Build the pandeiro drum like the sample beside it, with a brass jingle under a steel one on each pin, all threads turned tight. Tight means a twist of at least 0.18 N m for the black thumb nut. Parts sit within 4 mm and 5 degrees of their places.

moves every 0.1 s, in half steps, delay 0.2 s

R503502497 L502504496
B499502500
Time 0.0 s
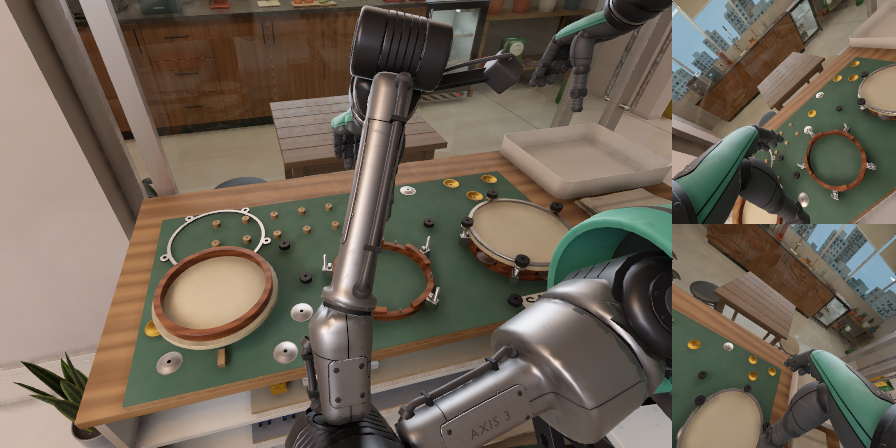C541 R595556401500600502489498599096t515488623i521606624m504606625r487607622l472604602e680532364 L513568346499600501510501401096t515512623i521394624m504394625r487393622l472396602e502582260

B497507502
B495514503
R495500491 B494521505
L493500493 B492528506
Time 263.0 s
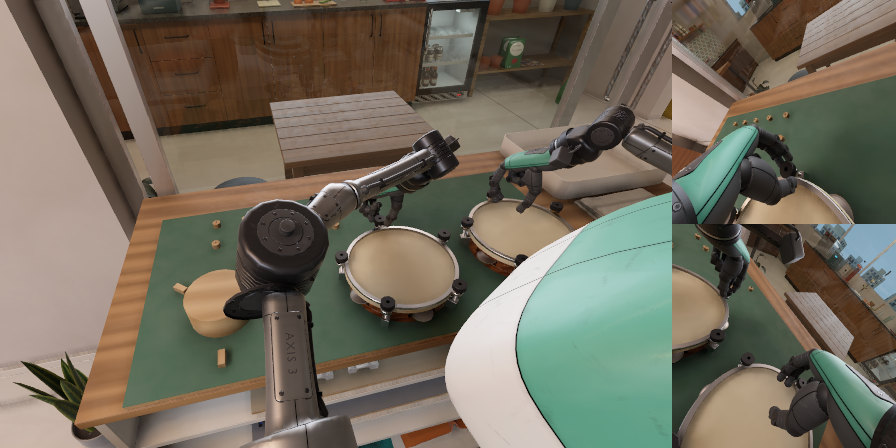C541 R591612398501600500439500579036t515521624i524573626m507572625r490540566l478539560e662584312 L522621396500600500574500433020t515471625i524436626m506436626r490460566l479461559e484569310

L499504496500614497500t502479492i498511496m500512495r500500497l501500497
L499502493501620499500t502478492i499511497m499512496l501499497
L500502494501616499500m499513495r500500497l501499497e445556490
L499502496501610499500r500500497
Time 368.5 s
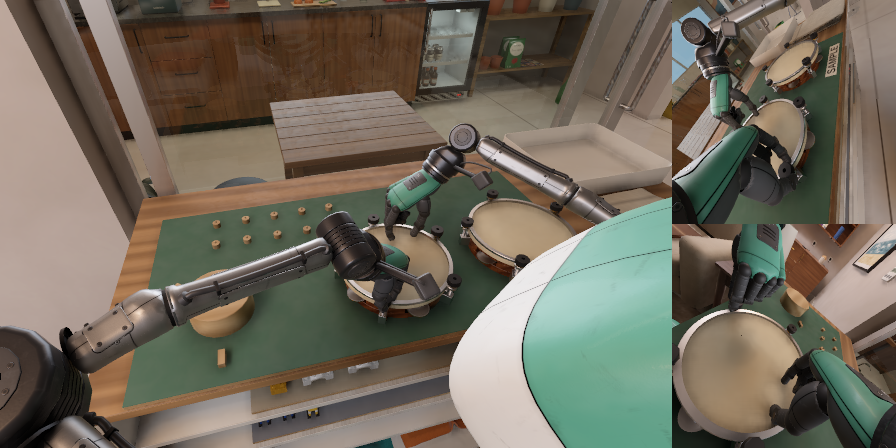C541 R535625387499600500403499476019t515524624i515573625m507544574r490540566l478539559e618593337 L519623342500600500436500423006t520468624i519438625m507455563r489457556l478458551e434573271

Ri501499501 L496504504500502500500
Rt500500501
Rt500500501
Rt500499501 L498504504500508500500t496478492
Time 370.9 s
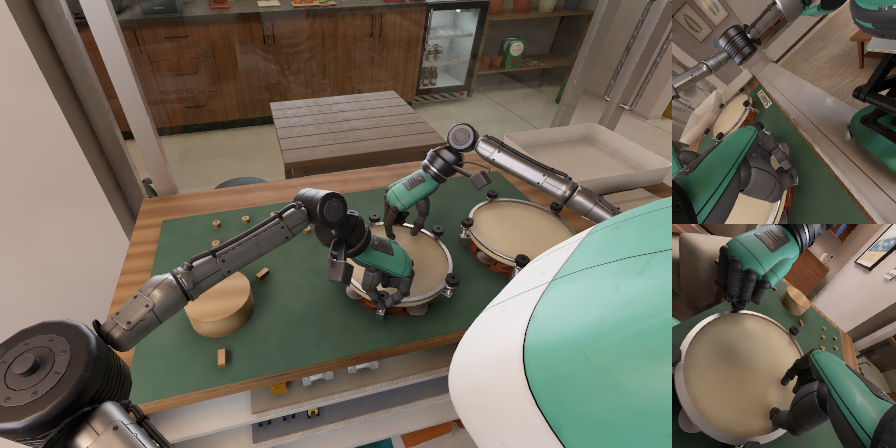C541 R534625387500600500403500477021t513520624i515570625m507543574r490540566l478539559e618593337 L519623341500600499400500490000t520460622i519449622m507455563r489457556l478458551e437580279

Rt502498501
Ri501506501 L501500507t497490496i500506498m500501502r500500502l501501501
Rt503498501 Lt496505501i499491502m499500504r500501503l501502505
Rt504499501i501506501 L500500508t496517502i498480503m499501506r501502508
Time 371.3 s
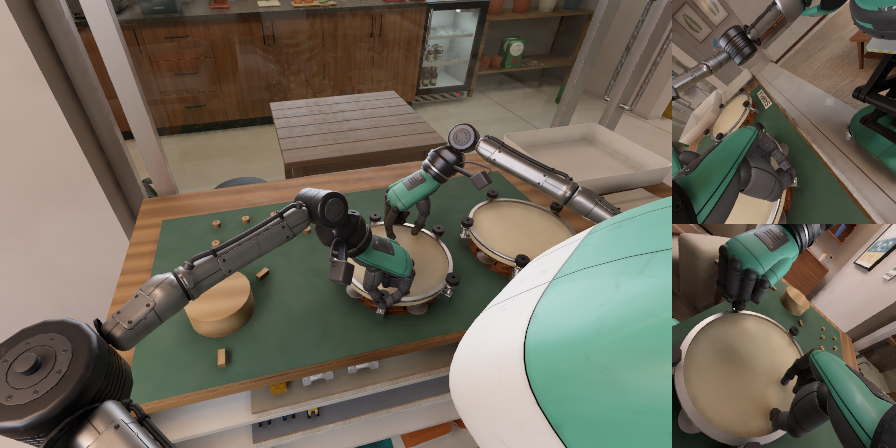C541 R534625388500600500403500477022t513520624i515571625m507544574r490540566l478539559e618593337 L519623341500600499400500491000t520460622i517449622m507455563r489457556l478458551e437580280

R504536499t504497501i500507502 Lt495519502i498478503m499501509r500501505
R503520497t504497501i500508502 Lt495519501i498483502
R503502497t503500500i499504501 Lt496512500i499494500m500500505r500500502l500500502
R503490497t501507499i500497499 L499492501t499502500
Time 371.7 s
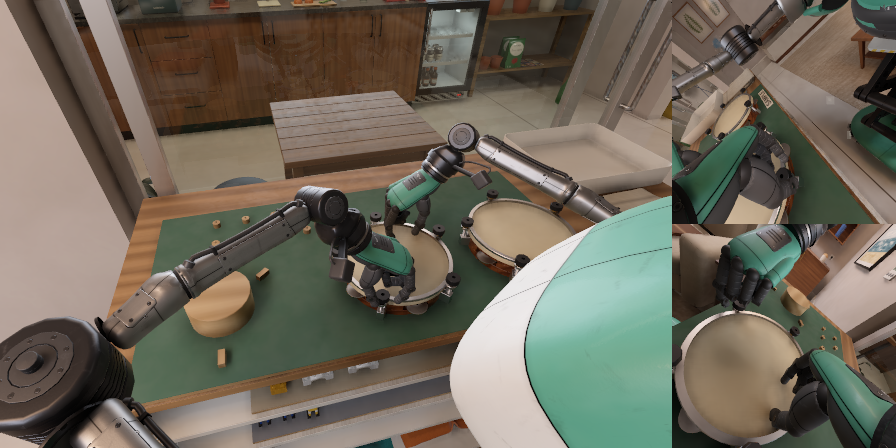C541 R535625388500600500403500476024t515519625i516572626m507544574r490541566l478539559e618592337 L519623342500600500400500490021t515478624i515428625m506457573r490459562l478460556e437580280

R502482496t499503499i499500499 L500480497t500498500i500501500r500500502
R500476494t499501500i500499500 L502482496t501496500i500501500r500500502l500500502
R502478493
R502486496 L500502497
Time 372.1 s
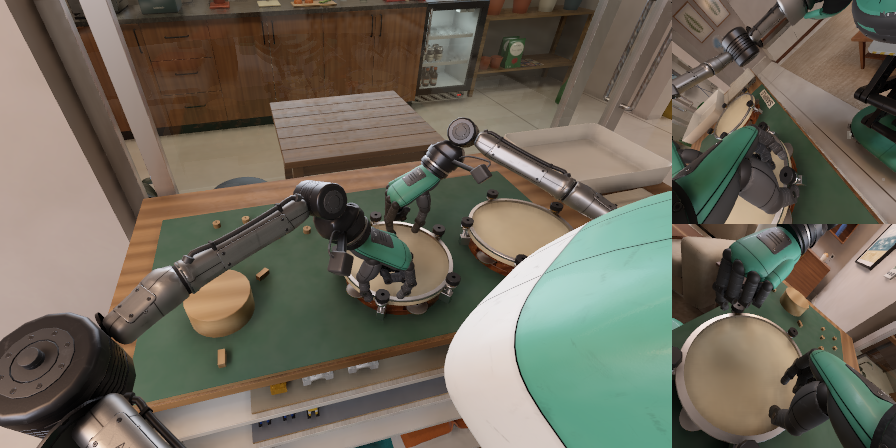C541 R535622388501600499403501477021t515522624i515572625m507544574r490540566l478539559e617591337 L519620343500600500400500490024t514480624i515427625m506456574r490459565l478460558e437579280

Ri500499500 Ll501501501
hold
hold
hold
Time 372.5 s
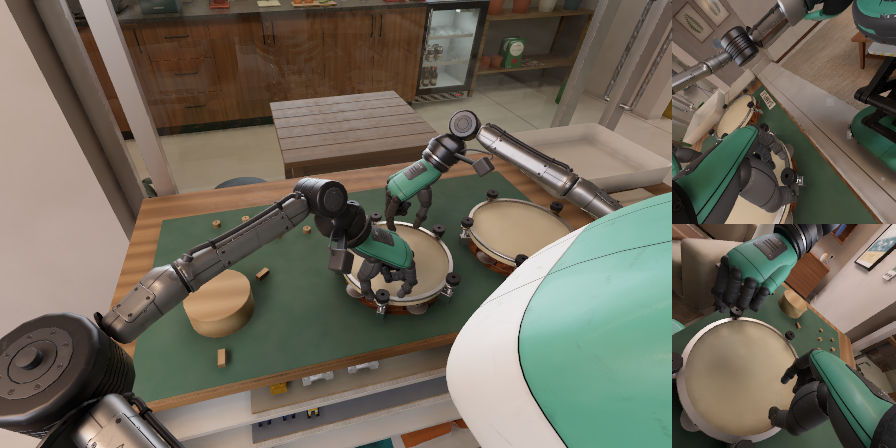C541 R535620388501600499403501477022t515521625i515572626m507544574r490541566l478539559e617590337 L519620343500600500400500490022t515479624i515427625m506456574r490459566l479461560e437579280

hold
R502504493 L502502496
R503502492 L502502493
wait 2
L502502496
hold
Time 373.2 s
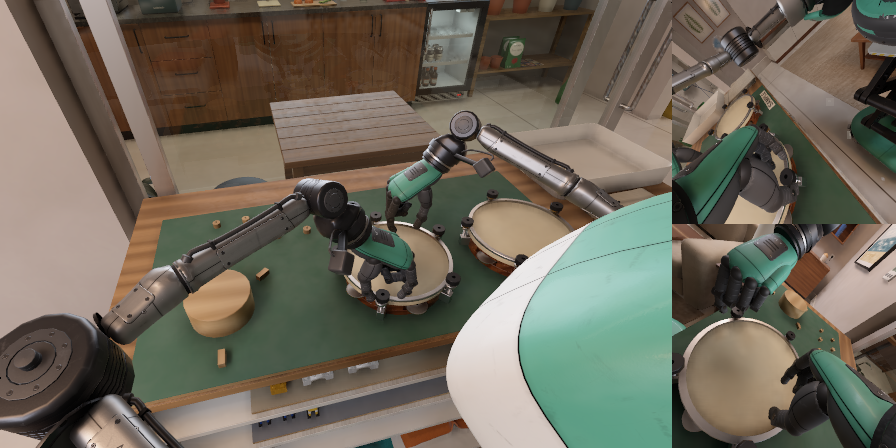C541 R535620387501600499403501477022t515521625i515572626m507544574r490541566l478539559e617590337 L519620342500600499400500490022t515479624i515427625m506456574r490459566l479461560e437579279

hold
R500508494 L500500497500496500500t500499500i500501500
R500520494 L500500497500488500500t501492499i501507499m500500499r500500499l500500499
R500528494 L500500500500478500500t500498500i500502500m501500500r500501500l500499500e504498507
R502528496e469512504 L499498501500468500500t500494499i500506499m500500499l500500499
R502524496 L499496501501464501500t501488497i501513497m500500497r500500498l500500498
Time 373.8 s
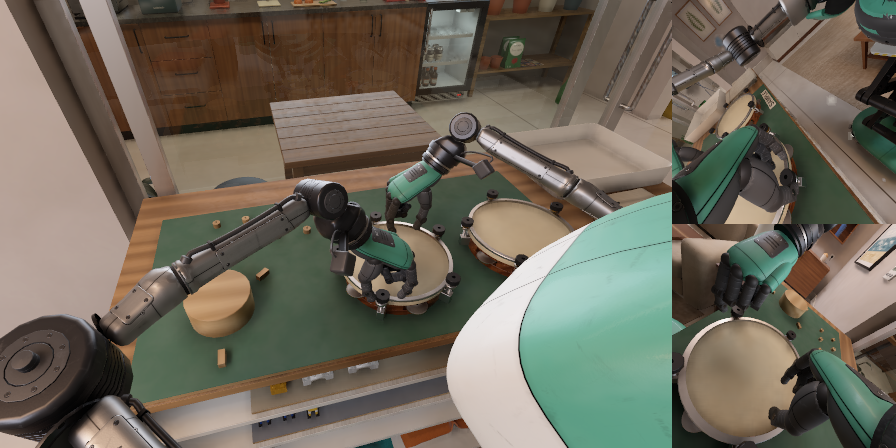C541 R535622387501600499403501477022t515521625i515572626m507544574r490541566l478539559e618592337 L519620342500600499401500485017t515475624i516430625m506457574r490459565l479461559e437578278

R502514496 L499494501503462500500t500502501i500499501m499500501r500500501l501500500
R502514493 L499500499500462500500r500500501l500500501
L499500501500462500500t499509502i499492502m500500502
L500500503500464500500
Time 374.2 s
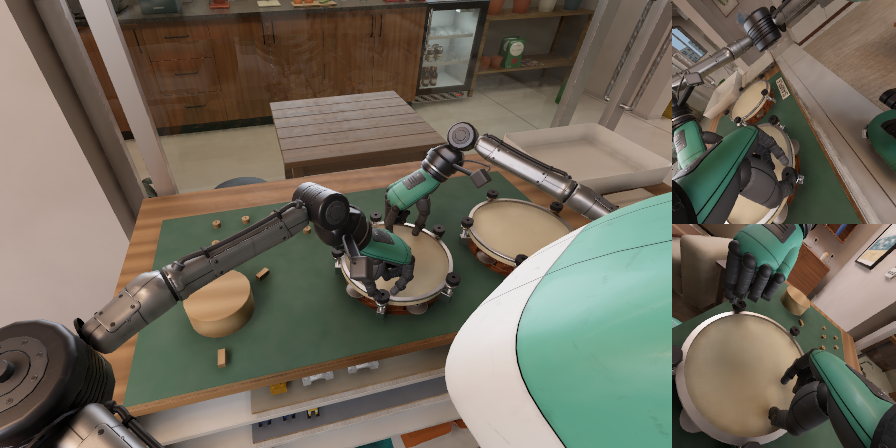C541 R535625388501600499403501477022t515521625i515572625m507544574r490541566l478539559e618592337 L519619343500600500407500464006t516468623i516438624m506457572r490460565l479461558e435576275

Ri500501500 L500498503501464501500
L499496501500462500500
Rt500501500 L499498501500462500500e509486510
L499498501500468500500
